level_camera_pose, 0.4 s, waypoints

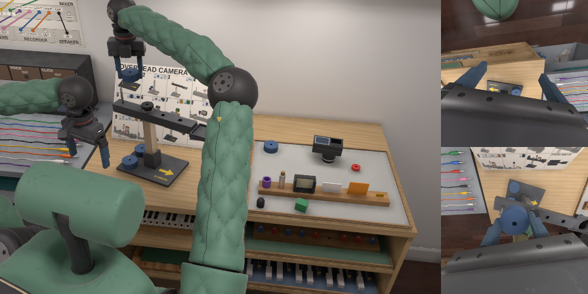R -283 613 1226, 0 100 0, 100 0 5, 55. L -362 729 935, 0 100 0, -89 0 45, 110. Base. Camera 966, 1 59 81, 100 -2 0
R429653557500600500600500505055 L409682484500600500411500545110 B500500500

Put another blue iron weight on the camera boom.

R420658557500600500600500508045 L410682484500600500411500545110 B500501500
